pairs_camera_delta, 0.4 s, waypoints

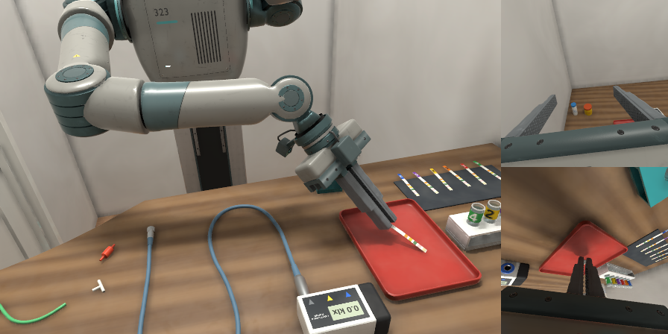R 226 88 627, 64 76 11, 67 -62 42, 5. L 408 -271 528, 22 74 -64, -98 15 -16, 128. Camera 468, -8 -84 -54

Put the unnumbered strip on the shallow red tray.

R: position x=+1 y=+12 z=+7 rotation rx=-6.9 ry=-7.5 rz=+0.8 grip=-5 | L: position x=+0 y=+0 z=+0 rotation rx=-0.1 ry=+0.0 rz=+0.0
